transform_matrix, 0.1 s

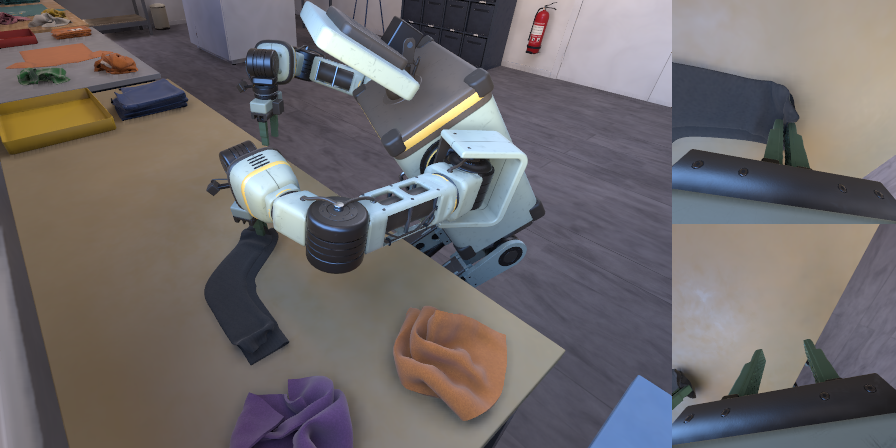R 469 -200 134, 1 0 -100, -45 -89 -1, 54. L 512 112 36, -9 -15 -99, -49 -86 17, 5. Base. Camera 461 872 626, -14 -78 -61, -98 17 0
right matrix: 0.891 -0.454 0.012 0.469 -0.455 -0.891 0.001 -0.200 0.010 -0.006 -1.000 0.134; gripper: 0.054
left matrix: 0.870 -0.485 -0.090 0.512 -0.493 -0.857 -0.147 0.112 -0.006 0.172 -0.985 0.036; gripper: 0.005
base: 0.000 0.000 0.000

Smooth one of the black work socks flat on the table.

right matrix: 0.891 -0.455 0.012 0.469 -0.455 -0.891 0.001 -0.200 0.010 -0.006 -1.000 0.134
left matrix: 0.870 -0.469 -0.155 0.513 -0.494 -0.826 -0.273 0.114 0.000 0.313 -0.950 0.038; gripper: 0.000
